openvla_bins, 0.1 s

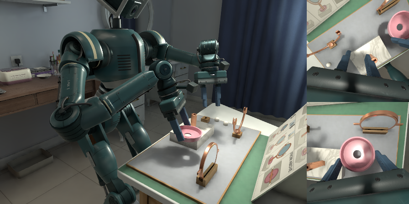R 100 92 695, 37 91 18, -35 32 -88, 89. L 219 6 805, 6 100 5, -99 7 -12, 40. Base. Camera 429, 1 -94 -34

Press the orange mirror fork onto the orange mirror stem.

133 116 141 128 128 128 184 138 129 129 132 141 133 92 128 128 128
